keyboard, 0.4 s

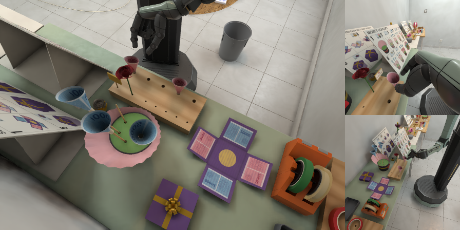R -82 475 505, -35 77 -53, -88 -7 48, 18, tips 20 30 148, 20 82 150, 8 52 90, -13 48 80. Camera 1369, 3 89 46, 100 -4 0

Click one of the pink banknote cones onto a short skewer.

> d3 f27 w26 k3 e6 l2
